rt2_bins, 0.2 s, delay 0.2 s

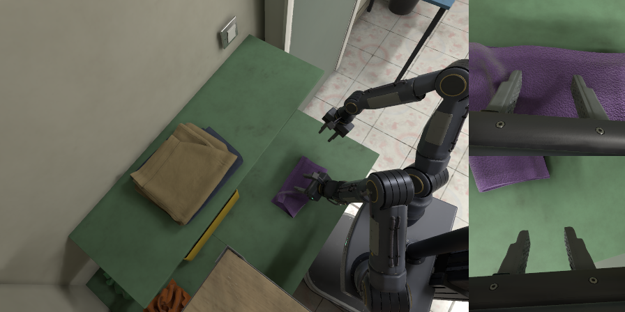R 409 -299 902, 25 21 -95, 93 -31 17, 40. L 421 -93 818, 70 -11 -71, -16 -99 0, 58. Base. Camera 374 346 2070, 26 -31 -91, -88 -47 -10

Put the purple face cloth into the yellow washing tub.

0 128 128 128 128 128 128 162 128 128 124 128 128 128 120 128 128 128
